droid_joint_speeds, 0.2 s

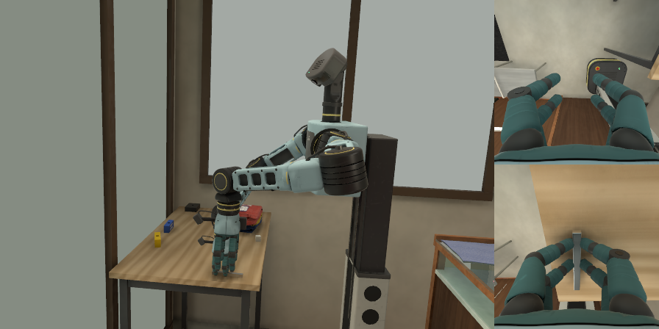R joints 56 15 -97 76 60 -68 162, 416 -31 818, 0 0 -100, -6 -100 0, 5, tips 18 -10 130, 19 11 131, -19 11 130, -19 -11 130. L joints 104 90 -118 126 -99 78 -54, 358 358 1031, 1 0 -100, 0 -100 0, 45, tips 18 30 131, 19 -31 131, -19 -31 131, -19 31 131. Torso joints 836. Base. Camera 261 1316 1450, 5 -99 -16, -100 -6 4

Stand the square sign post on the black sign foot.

[0.07, 0.08, 0.04, 0.17, 0.02, -0.10, 0.04, 1.00, 0.000, 0.000, 0.000, 0.000, 0.000, 0.000, 0.000, 0.000, 0.000, 0.000, 0.000, 0.000, 0.00, 0.00, 0.00, 0.00, 0.00, 0.00, 0.00, 0.60, 0.000, 0.000, 0.000, 0.000, 0.000, 0.000, 0.000, 0.000, 0.000, 0.000, 0.000, 0.000, 0.000, 0.000, 0.000, 0.00]
